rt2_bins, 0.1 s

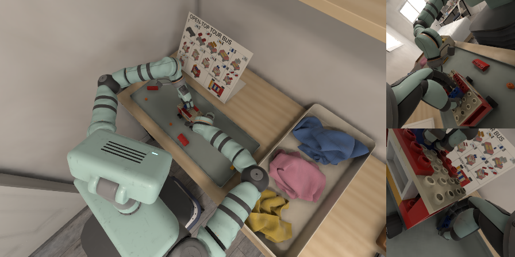R 533 111 26, 0 0 -100, 94 33 0, 28, tips 13 18 105, 20 59 105, 6 59 105. L 494 228 122, -1 -2 -100, 7 100 -2, 24, tips 13 -22 104, 20 -58 105, 5 -58 105. Base. Camera 227 -146 897, 24 31 -92, 72 -69 -4

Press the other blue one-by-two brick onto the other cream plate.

0 128 128 133 128 128 126 216 128 129 128 128 127 128 128 127 128 128 129 133 128 128 131 177 128 128 128 128 128 128 128 128 128 128 128 128
